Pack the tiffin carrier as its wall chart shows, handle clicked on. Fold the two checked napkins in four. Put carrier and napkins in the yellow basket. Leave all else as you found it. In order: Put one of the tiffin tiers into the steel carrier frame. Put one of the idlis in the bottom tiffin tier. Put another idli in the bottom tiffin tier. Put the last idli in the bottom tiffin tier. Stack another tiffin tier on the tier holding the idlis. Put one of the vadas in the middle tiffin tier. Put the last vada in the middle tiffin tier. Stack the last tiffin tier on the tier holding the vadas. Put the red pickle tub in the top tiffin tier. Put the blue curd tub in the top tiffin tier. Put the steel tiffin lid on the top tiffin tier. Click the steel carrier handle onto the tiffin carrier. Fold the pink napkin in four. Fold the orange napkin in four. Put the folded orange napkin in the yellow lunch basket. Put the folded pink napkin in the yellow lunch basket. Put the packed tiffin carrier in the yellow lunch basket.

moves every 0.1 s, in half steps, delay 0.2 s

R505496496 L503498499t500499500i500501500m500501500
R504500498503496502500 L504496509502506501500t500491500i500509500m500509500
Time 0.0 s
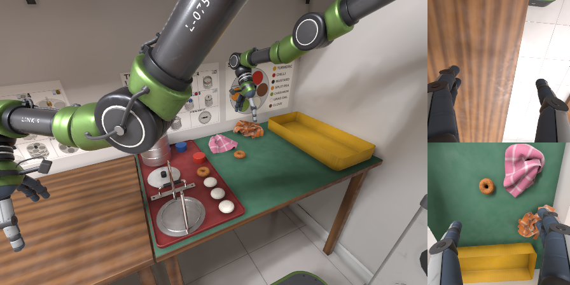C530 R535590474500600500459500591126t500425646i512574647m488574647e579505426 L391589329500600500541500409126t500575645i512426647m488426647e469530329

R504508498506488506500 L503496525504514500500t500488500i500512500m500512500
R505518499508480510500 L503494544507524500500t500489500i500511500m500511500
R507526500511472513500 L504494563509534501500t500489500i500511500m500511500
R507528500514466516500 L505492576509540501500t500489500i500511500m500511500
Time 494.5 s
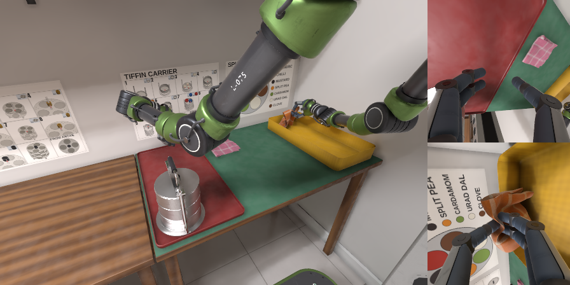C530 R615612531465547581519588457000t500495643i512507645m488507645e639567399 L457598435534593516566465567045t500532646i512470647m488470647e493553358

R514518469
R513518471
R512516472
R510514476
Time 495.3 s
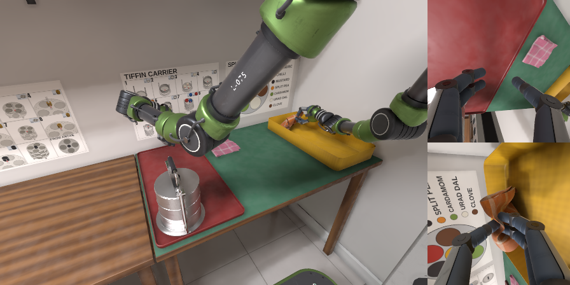C530 R619617523464547581519588457000t500495643i512507645m488507645e640569392 L457598435534593516566465567045t500532646i512470647m488470647e493553358

hold
R502500497
R504504493
R504506490
R505508489
R505508489
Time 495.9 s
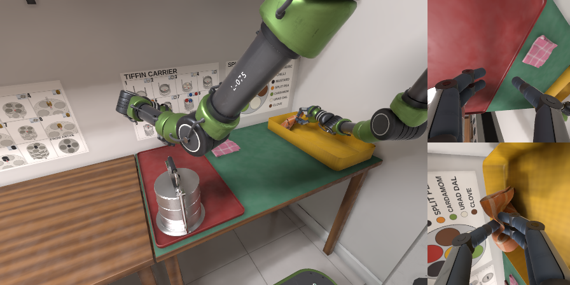C530 R619618522464547581519588457000t500495643i512507645m488507645e640569392 L457598435534593516566465567045t500532646i512470647m488470647e493553358

R507508488
R507508488498500499500
R506508490
R505508489
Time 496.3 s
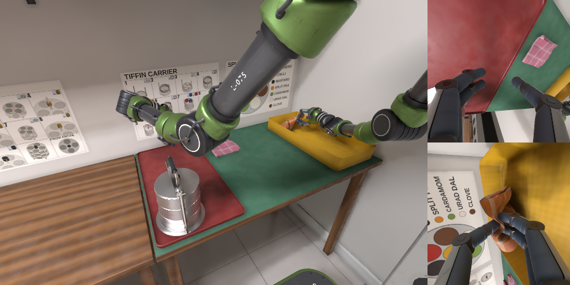C530 R619619521464547581519588457000t500495643i512507645m488507645e640570391 L457598435534593516566465567045t500532646i512470647m488470647e493553358

R505510489
R505510489
R505510489498500499500
R505508489
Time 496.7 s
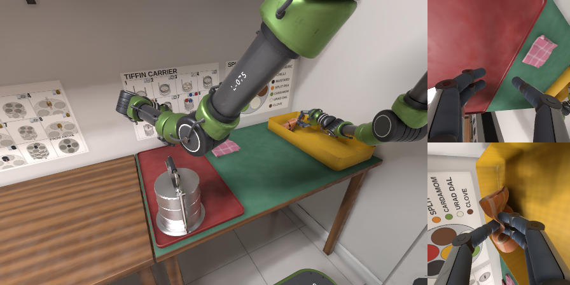C530 R620621519465548580520588456000t500495643i512507645m488507645e640570390 L457598435534593516566465567045t500532646i512470647m488470647e493553358

R505510489497500498500
R506510490
R506510490496500500500
R505510489
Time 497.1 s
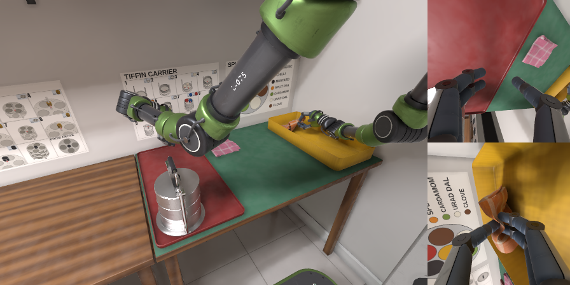C530 R621623518465549580520587456000t500495643i512507645m488507645e640570389 L457598435534593516566465567045t500532646i512470647m488470647e493553358

R505508489
R505508489498500499500
R506508490497500498500
R505508491
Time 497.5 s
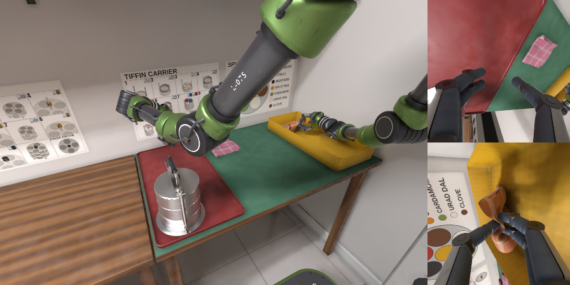C530 R622625516465550579520586454000t500495643i512507645m488507645e640570388 L457598435534593516566465567045t500532646i512470647m488470647e493553358

R505508491497500498500
R504506493
R503504495
hold
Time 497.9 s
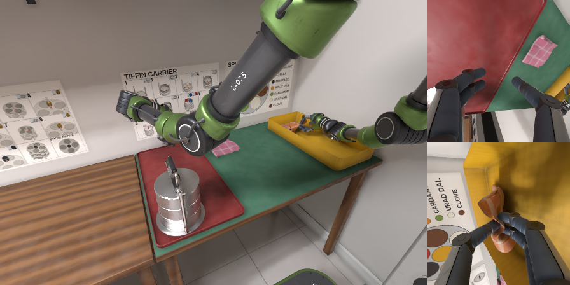C530 R622627515466552578521585453000t500495643i512507645m488507645e640571387 L457598435534593516566465567045t500532646i512470647m488470647e493553358

hold
hold
R501498498500496496500
R502498497504492490500
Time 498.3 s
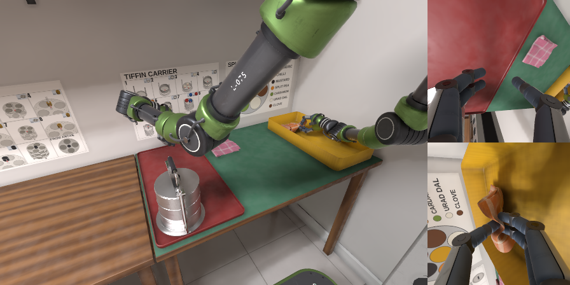C530 R623627514466553578522585452000t500495643i512507645m488507645e640571387 L457598435534593516566465567045t500532646i512470647m488470647e493553358

R502498497506486483500
R500500496507484476500
R500500496507482474500
R500500496508480472500
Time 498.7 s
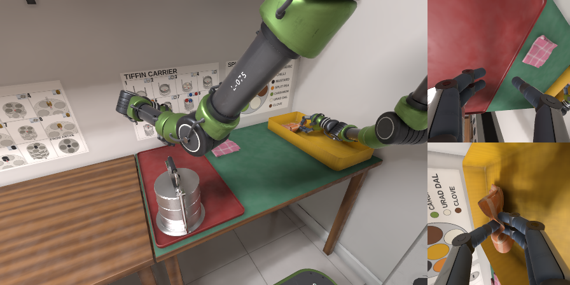C530 R623627514465553577529584455000t500495643i512507645m488507645e641571387 L457598435534593516566465567045t500532646i512470647m488470647e493553358

R500500496508480472500
R500500496508478472500
R500500496508480472500
R502500497508480472500
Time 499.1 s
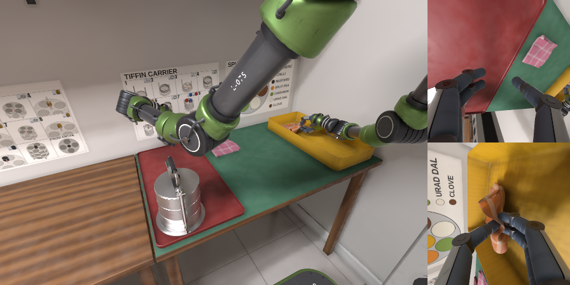C530 R623628513466556576547580463000t500495643i512507645m488507645e641570388 L457598435534593516566465567045t500532646i512470647m488470647e493553358

R500500496509480473500
R500500496509478473500
R500500496507480474500
R502500497508480472500
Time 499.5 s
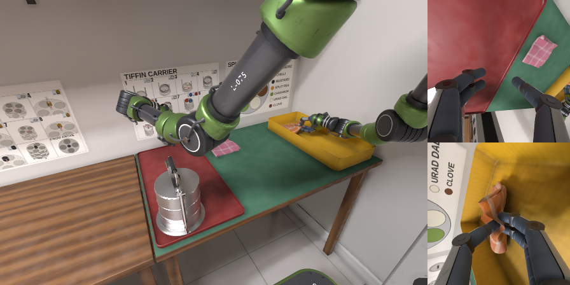C530 R622628513466557575563573473000t500495643i512507645m488507645e642570390 L457598435534593516566465567045t500532646i512470647m488470647e493553358

R500498496508480472500
R500500496508480472500
R500500496508480472500
R500500496507480474500
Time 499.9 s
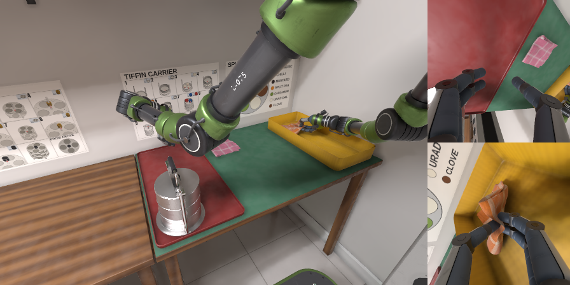C530 R622628512467559573577562484000t500495643i512507645m488507645e643569391 L457598435534593516566465567045t500532646i512470647m488470647e493553358

R502498497506484478500
R502498497505488484500
R501500498504492490500
hold
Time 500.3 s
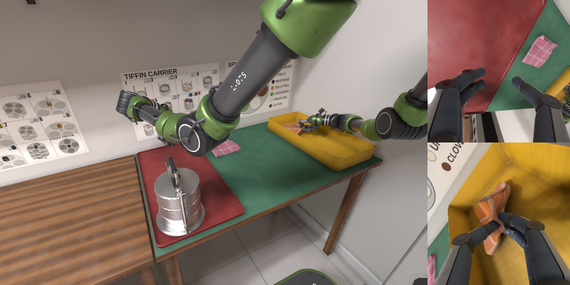C530 R622628512468561572586551495000t500495643i512507645m488507645e643569392 L457598435534593516566465567045t500532646i512470647m488470647e493553358

hold
R501498498
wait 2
R501498498498502503500
R502498497498506508500
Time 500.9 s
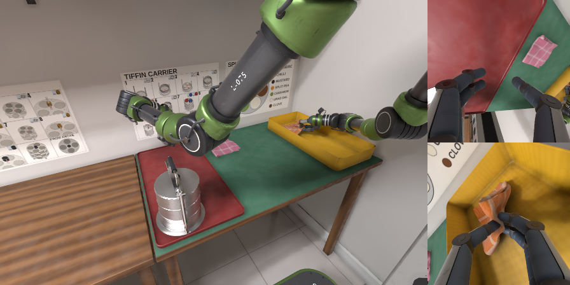C530 R622629512468561572588548498000t500495643i512507645m488507645e643569393 L457598435534593516566465567045t500532646i512470647m488470647e493553358

R502500497496512514500
R504500498495516520500
R504500498493518524500
R505500496493520526500
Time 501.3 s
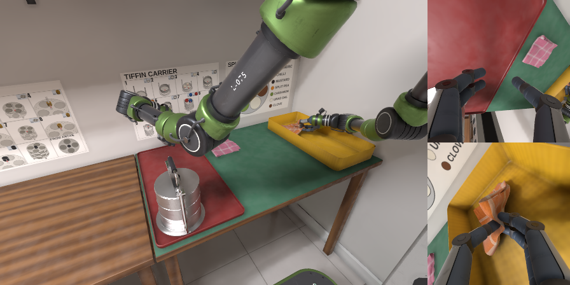C530 R623629512468561573585553494000t500495643i512507645m488507645e643569392 L457598435534593516566465567045t500532646i512470647m488470647e493553358

R505500496492520528500
R505502496492520528500
R504500498492520528500
R504500498493520526500
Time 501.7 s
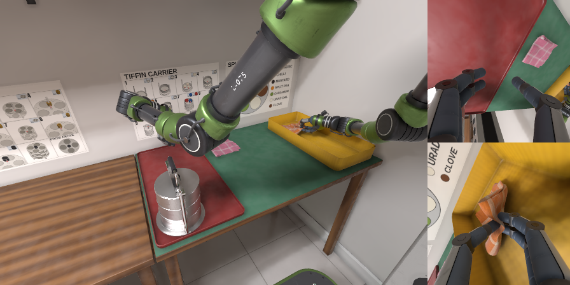C530 R623629512467559573575564482000t500495643i512507645m488507645e643570390 L457598435534593516566465567045t500532646i512470647m488470647e493553358

R504500498493522526500
R505502496492520525500
R503502495491520527500
R505500496492520528500
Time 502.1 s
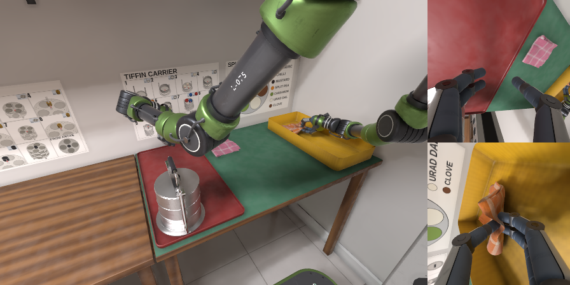C530 R624629512467557575561574471000t500495643i512507645m488507645e642570389 L457598435534593516566465567045t500532646i512470647m488470647e493553358

R504500498493518524500
R504500498495516520500
hold
R502498497499506506500
